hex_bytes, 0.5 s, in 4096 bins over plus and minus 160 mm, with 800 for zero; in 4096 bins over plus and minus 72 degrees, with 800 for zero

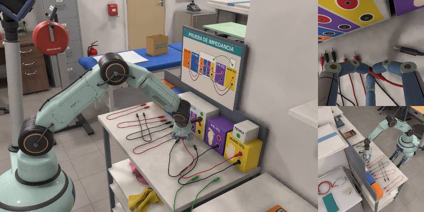R 129 780 1151, 12 87 49, -18 50 -85, 10, tips 0 -13 132, 11 6 132, -13 6 132. Camera 1677, 0 47 88, 100 -1 0

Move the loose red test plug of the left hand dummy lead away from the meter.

41FAE46707FD6A1590FFF8008008008008008008047E87E9
